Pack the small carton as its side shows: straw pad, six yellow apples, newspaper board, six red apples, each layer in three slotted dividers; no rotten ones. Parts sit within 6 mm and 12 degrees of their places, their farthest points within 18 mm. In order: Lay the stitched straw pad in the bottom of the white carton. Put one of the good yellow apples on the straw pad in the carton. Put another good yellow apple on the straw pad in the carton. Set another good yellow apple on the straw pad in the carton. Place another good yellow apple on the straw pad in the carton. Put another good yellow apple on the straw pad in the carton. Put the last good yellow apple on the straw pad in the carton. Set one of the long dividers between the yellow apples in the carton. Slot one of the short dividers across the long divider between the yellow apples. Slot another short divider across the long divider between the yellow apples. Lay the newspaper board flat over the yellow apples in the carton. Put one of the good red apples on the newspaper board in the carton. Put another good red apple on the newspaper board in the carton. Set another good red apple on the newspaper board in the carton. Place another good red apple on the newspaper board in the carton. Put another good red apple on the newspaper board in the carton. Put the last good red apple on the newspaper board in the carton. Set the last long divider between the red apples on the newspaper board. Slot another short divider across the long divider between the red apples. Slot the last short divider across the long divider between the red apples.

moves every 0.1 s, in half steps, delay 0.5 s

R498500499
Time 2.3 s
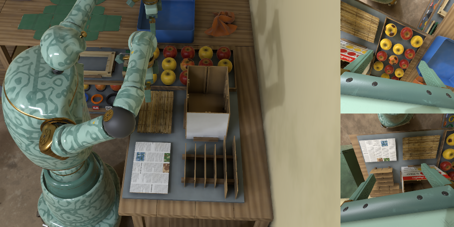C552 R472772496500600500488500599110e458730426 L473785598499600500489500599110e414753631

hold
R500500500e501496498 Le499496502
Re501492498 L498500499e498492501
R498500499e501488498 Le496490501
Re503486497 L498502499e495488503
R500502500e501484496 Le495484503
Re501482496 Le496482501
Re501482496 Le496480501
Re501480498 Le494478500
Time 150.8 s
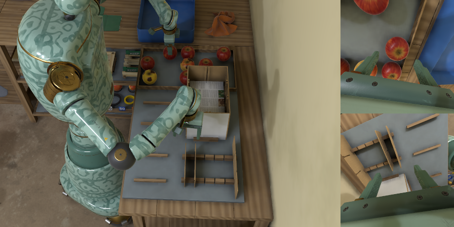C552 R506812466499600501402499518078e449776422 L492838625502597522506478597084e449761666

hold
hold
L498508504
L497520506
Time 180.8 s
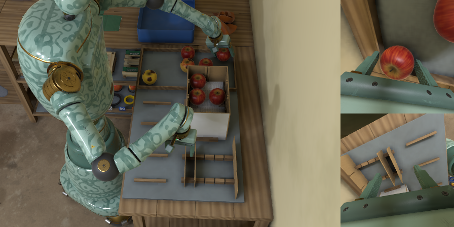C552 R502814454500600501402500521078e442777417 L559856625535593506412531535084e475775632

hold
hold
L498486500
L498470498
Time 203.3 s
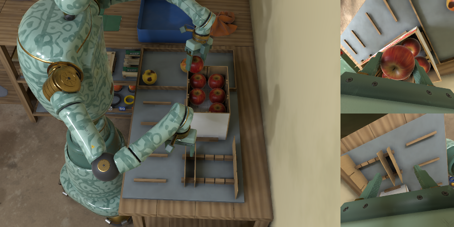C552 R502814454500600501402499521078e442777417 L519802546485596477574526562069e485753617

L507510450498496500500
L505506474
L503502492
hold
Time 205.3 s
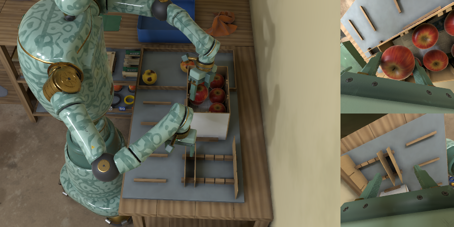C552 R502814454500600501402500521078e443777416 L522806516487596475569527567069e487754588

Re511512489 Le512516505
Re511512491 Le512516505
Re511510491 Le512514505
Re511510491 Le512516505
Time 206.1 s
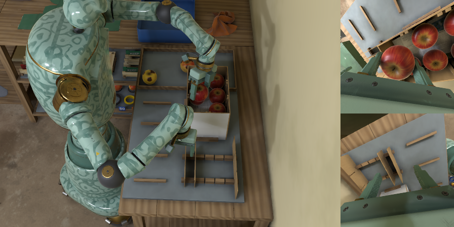C552 R502814454500600501402500521078e447782413 L522806516487596475569527567069e491761590

Re511510495 L498500502e510516503
R500500502e508510497 Le508514501
Re506508497 Le506510501
Re506508497 L498500500e506508501
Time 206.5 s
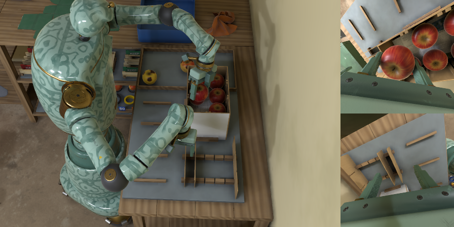C552 R502814454500600500402500521078e450785411 L522806516487596475569527567069e494765591

Le504506502
hold
R498500500
hold
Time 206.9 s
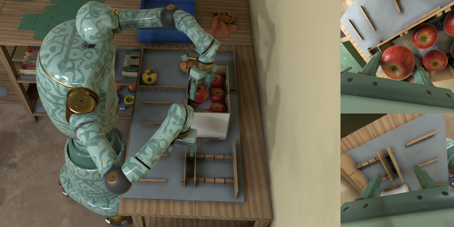C552 R502814455500600500402500521078e452787410 L522806516487596475570527567069e496768592

hold
hold
hold
L498508500
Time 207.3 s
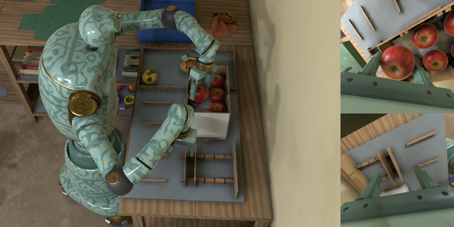C552 R502814455500600500402499521078e452787410 L522805516487596475570527567069e496768592

L500522498
L504544496
L507562495
L499572490
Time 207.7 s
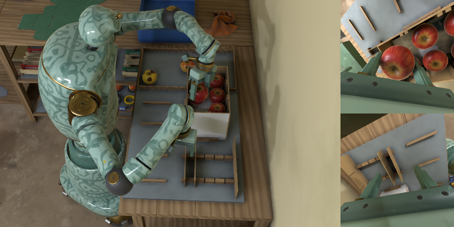C552 R502814454499600500402499521078e452788410 L522806516487596475570527567069e496768592

L491572485
L489560489500502498500
L491544493
L494528497
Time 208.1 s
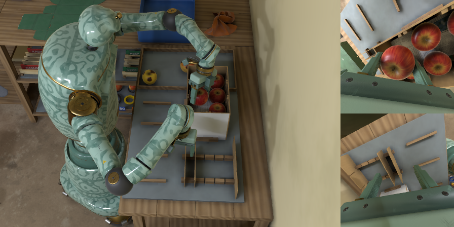C552 R502814454499600500402499521078e452788410 L523815515487596475569527567069e497774592

L494520499
L498508500
L498504500
hold
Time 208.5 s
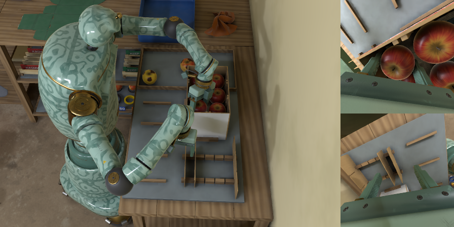C552 R502814454499600501402499521078e452788410 L521829512487596475570526566069e498782591

hold
L500498500500500500500
hold
hold
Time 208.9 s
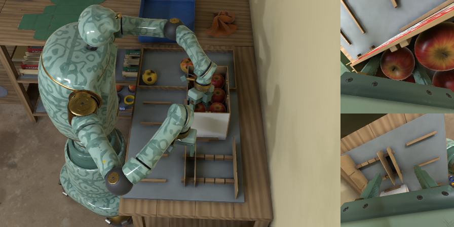C552 R502814455499600500402499521078e452788410 L521831512488596475570526566069e498784591

hold
L498500500500500500507
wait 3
R500498500500500500460 L500498502
R506502499500500500460 L500492504
R518506498500498500460 L501484506
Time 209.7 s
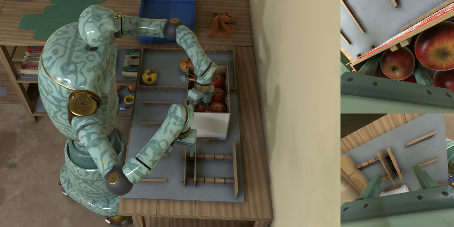C552 R502814454499600500402499521078e452788410 L521831512488596475570526566076e498784591

R539514496500496500479e519504512 L503470508
R561522492500494500500e530504519 L505454513
R580528488500492498500e541506528 L508448525500502500500
R592534487500492498500e549514537 L514450540502508498500
R596534487500492498500 L518454562505512494500
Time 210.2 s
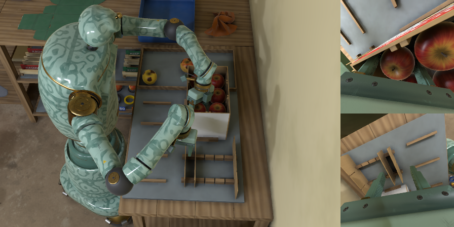C552 R503815454499600501402499521036e453788411 L521830513488596475570526566076e498783591

R596534487500490498500 L520460584505516492500
R598532488498490498500 L519468596505518492500
R598534488498492498500 L514474602505518494500
R592532489498492496500 L510476603507516495500
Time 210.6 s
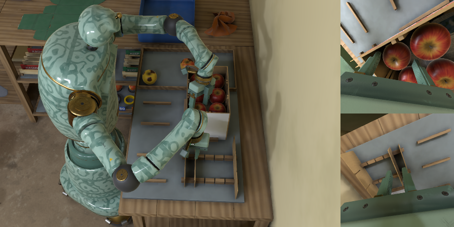C552 R518820452499600501401499516024e462790417 L522820517488596475571526565076e498777595

R581530490498492496500 L504480605507516495500
R561522492500494498500 L493484606507518495500
R539514496498496498500 L487488607507518495500
R520504496 L480492604507518495500
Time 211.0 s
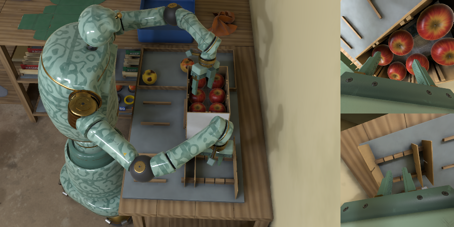C552 R540828449499600501400498509024e476795432 L527812535490597480580520557076e496773610

L470496600507518495500
L464500599509518495500
L460504599508518497500
L458510600508518497500
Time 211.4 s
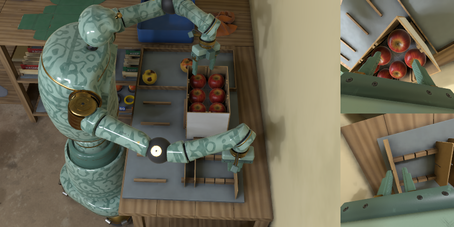C552 R555834447498600502400498504024e485792448 L527808559493599485587514547076e492771627

L460514599506518497500
L464518599506518497500e439526566
L472520600508518497500e440528558
L481520595508516497500
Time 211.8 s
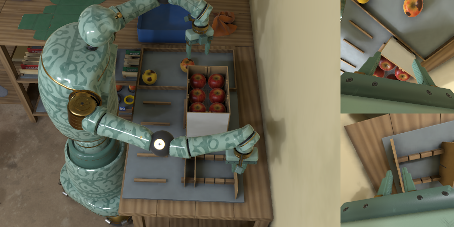C552 R557834447500600501400500504024e486792449 L520808581496599490593507535076e482772645

L489518589506514497500
L493514568506512499500
L496510544
L498506520502504500500
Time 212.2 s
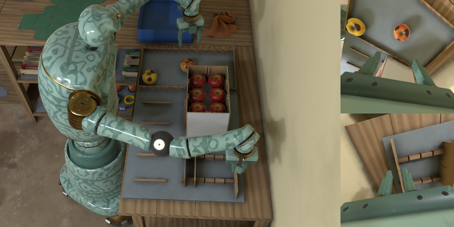C552 R557834447500600501400500504024e486792448 L512811602498600495597503522076e468777660

L499500508
hold
hold
hold
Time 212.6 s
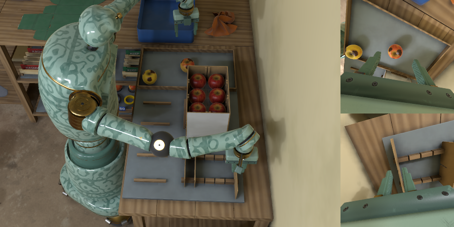C552 R557834447500600501400500504024e486792448 L510814619500600500599500513076e459780666

hold
hold
L498500498
hold
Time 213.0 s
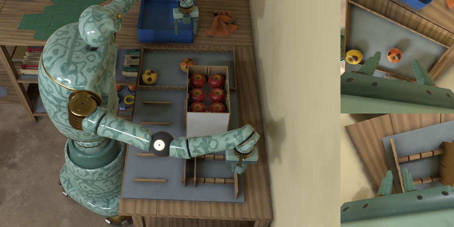C552 R557834447500600501400500504024e486792448 L510815621500600500599500511076e459780667

hold
R498510500
R498522500 L500498500
R498532498
R498538498
R498534500500502500500
R498524500
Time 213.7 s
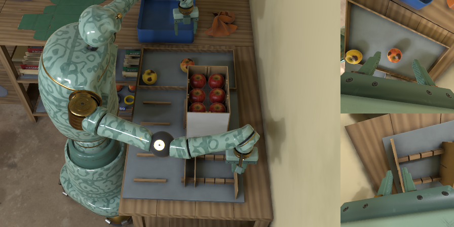C552 R557835447500600501400500504024e486793448 L510815621500600500599500511076e459780667

R498512500
hold
hold
hold
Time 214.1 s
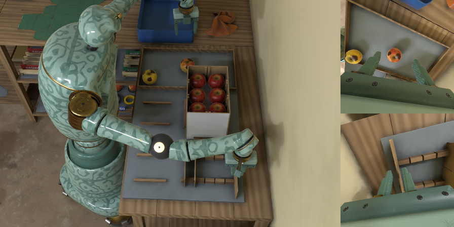C552 R557842446500600501400500504024e485797448 L510815621500600500599500511076e459780666

R500498500
R500498500500500500476
hold
hold
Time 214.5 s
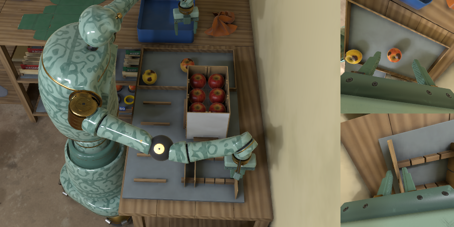C552 R557845446500600501400500505024e485798448 L510815621500600500599500511076e459780666

hold
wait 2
R498496500
R498486500
R498472500
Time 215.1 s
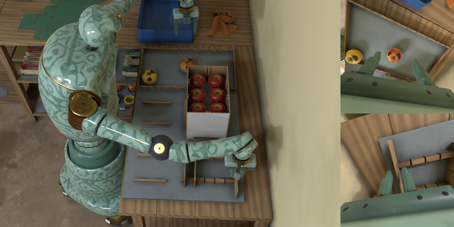C552 R557845446500600501400500505010e485797448 L510815621500600500599500511076e459780666

R498456498
R494442495
R485424490
R477410486
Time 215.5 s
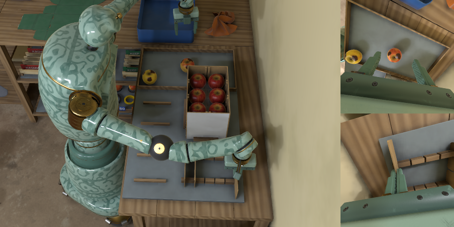C552 R557844446500600501400500505002e485797448 L510815621500600500599500511076e459780666

R475402487
R479396494e492434483
R483394506e495418493
R488396521e497414510
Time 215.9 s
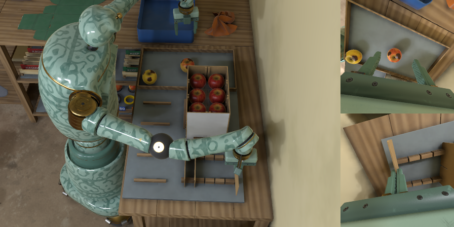C552 R556831445500600501400500505002e485792446 L510815621500600500599500511076e459780666

R496406544e505424531
R500418562e508432545
R500434582500498500500e509446549
R497452594e508462545
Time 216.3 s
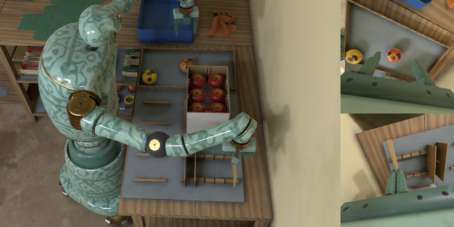C552 R551809444500600501400500505002e483779442 L510815621500600500599500511076e459780666

R492472602
R488484601
R480494604
R474504604
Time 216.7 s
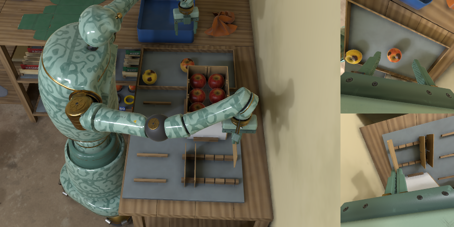C552 R551791457500600500400500504002e484764451 L510815621500600500599500511076e459780666

R468510601
R464514599
R462516597
R458518596
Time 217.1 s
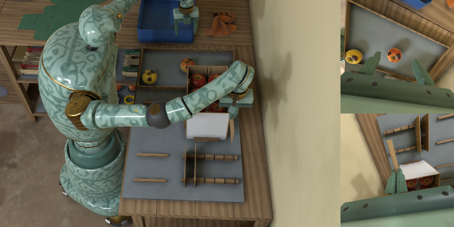C552 R548787480500600500400500504002e485760457 L510815621500600500599500511076e459780666

R459518586
R462518579
R475514554
R485508533e505508515
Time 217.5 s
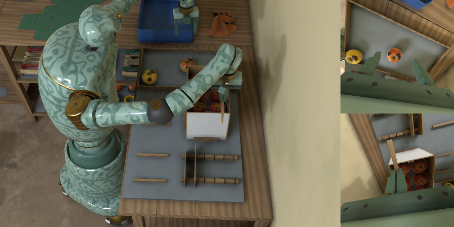C552 R540790502499600500400499504002e486760461 L510815621500600500599500511076e459780666

R492502515e502512504
R496500504e502508500
Re500498500
hold
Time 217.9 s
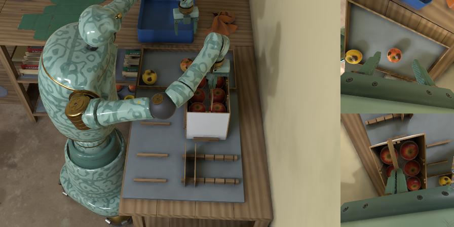C552 R533794519499600500400499504002e487760467 L510815621500600500599500511076e459780666

R500498498500500498500
hold
hold
hold
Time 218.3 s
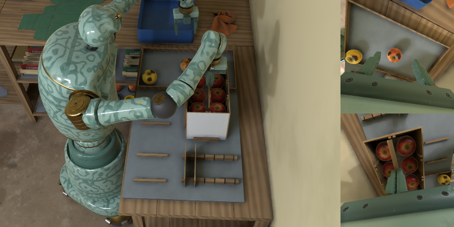C552 R532795521499600501400499504002e488762467 L510815621500600500599500511076e459780666

R496502498
R496506496
R496508496502500500500
R498510496
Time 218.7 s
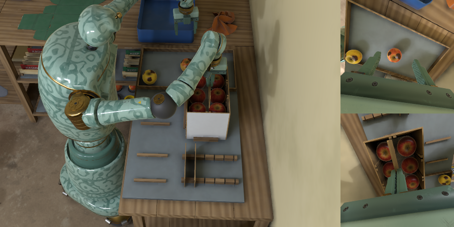C552 R532795521500600501400500504002e488761467 L510815621500600500599500511076e459780666

R498510496
R496510496
R496508498
R498508500
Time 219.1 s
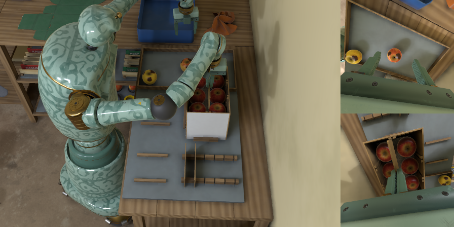C552 R532796520500600501400500504002e488762466 L510815621500600500599500511076e459780666

R500510500
R500510500
R498510500
R498510500
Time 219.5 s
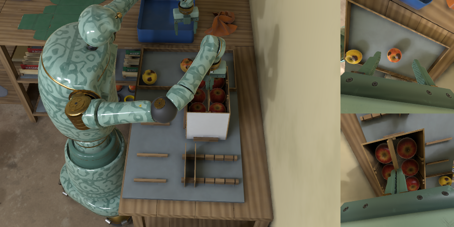C552 R531798519500600502400500504002e488764464 L510815621500600500599500511076e459780666

R498510500
R498508500
R498504500
hold
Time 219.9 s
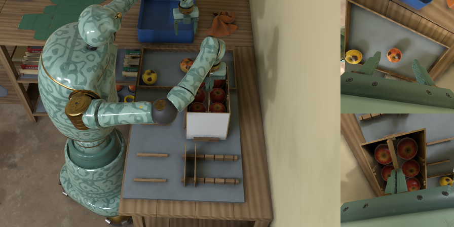C552 R531801519500600502400500504002e488766464 L510815621500600500599500511076e459780666

hold
hold
hold
hold
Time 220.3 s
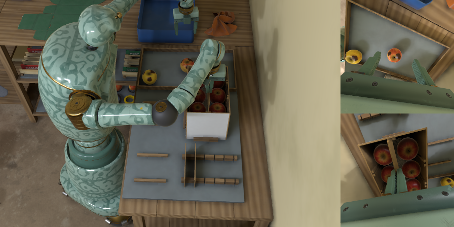C552 R531803519500600502400500504002e489767463 L510815621500600500599500511076e459780666

R496498500
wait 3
R498510498500500502500
R498526498
R500544498498500502500
R498554500
R498554502
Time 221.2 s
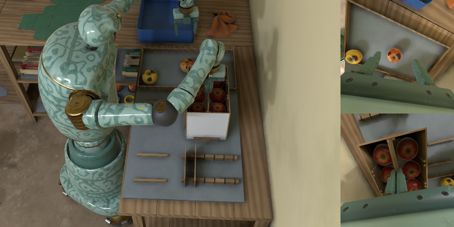C552 R531803519500600502400500504002e489767463 L510815621500600500599500511076e459780666

R498546500
R498534500
R498524500
R498516500
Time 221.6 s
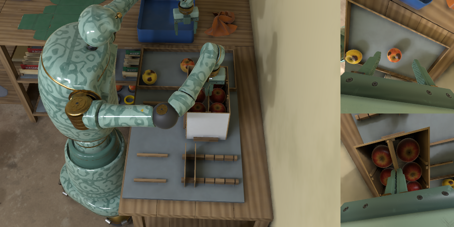C552 R531810519499600501400499505002e489773462 L510815621500600500599500511076e459780666

R498512500500500500500
R498512500
hold
hold
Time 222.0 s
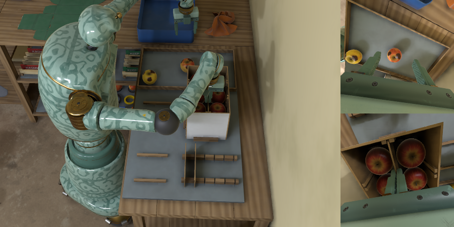C552 R531819519499600501400499505002e490778461 L510815621500600500599500511076e459780666

R498506500
R498500500500500500511
hold
hold
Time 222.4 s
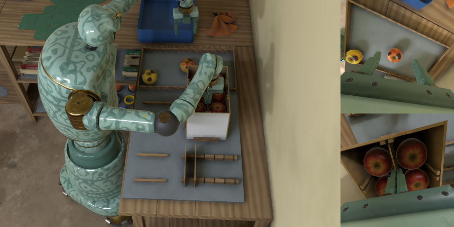C552 R531820519500600501400500505002e490779461 L510815621500600500599500511076e459780666

hold
R498496500
R500486500
R500474498500500500511
R497462494
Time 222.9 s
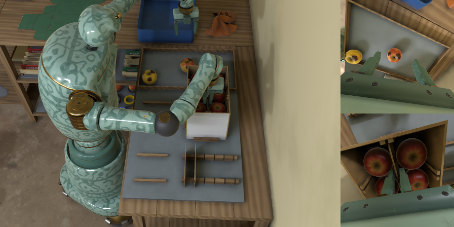C552 R531820519500600501400500505013e490779461 L510815621500600500599500511076e459780666

R494458483
R490464457e489484465
R485476430e482496440
R479488411
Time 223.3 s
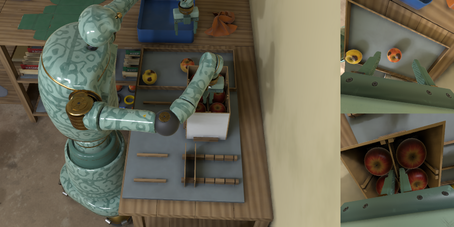C552 R531817519500600501400500505015e490777461 L510815621500600500599500511076e459780666

R473502405 L498498498
R471522403500500502500
R473542409
R476554413
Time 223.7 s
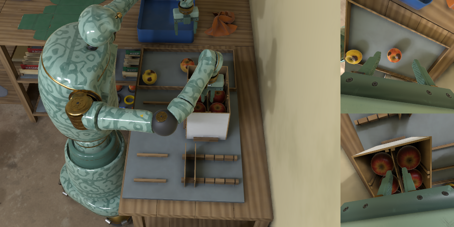C552 R529810510500600501400500505024e487773453 L510815621500600500599500511076e459780666

R476560417
R476558417
R478554415
R480548418500498500500e448542453
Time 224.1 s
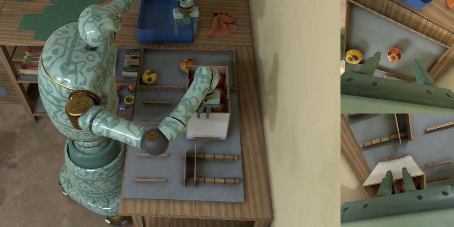C552 R524814490500600501400500505024e479777435 L510815621500600500599500511076e459780666

R483540430
R487530448
R491516469
R495506485
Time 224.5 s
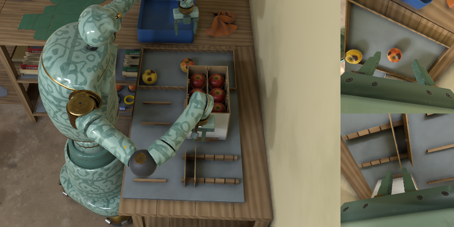C552 R519827471500600501400500505024e468786421 L510815621500600500599500511076e459780666

hold
hold
hold
hold
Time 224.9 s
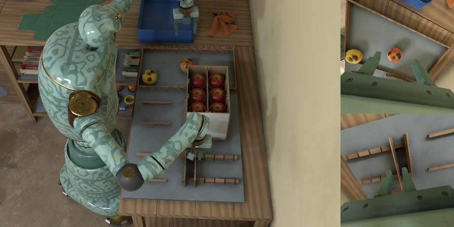C552 R517834459500600501400500504024e460792415 L510815621500600500599500511076e459780666

hold
R500500502
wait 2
R500498500
hold
R500500500
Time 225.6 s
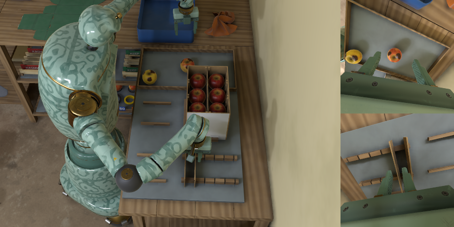C552 R516834459500600501400500504024e459792415 L510815621500600500599500511076e459780666

R500510500
R502520498
R502532496500502500500
R502538498
R500534500
R498524500500500500500
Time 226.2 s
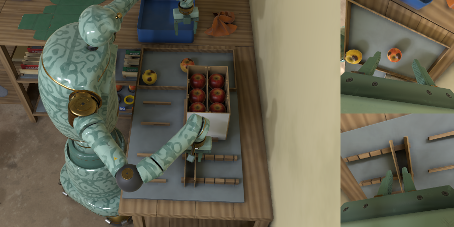C552 R517835459500600501400500504024e460793415 L510815621500600500599500511076e459780666

R498512500
hold
hold
hold
